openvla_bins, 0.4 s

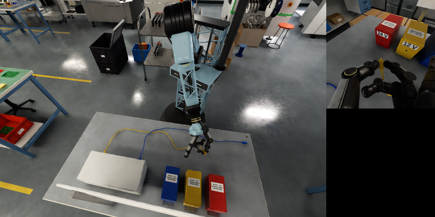R 252 255 835, 26 97 -1, -95 25 -17, 9, tips 0 -15 175, 30 126 156, 0 17 178, -30 -25 119. Base. Camera 1712, -2 -63 -78

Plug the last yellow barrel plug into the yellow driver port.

104 144 123 136 162 174 0 128 128 128 128 128 128 128 128 128 128 128 128 128 128 128
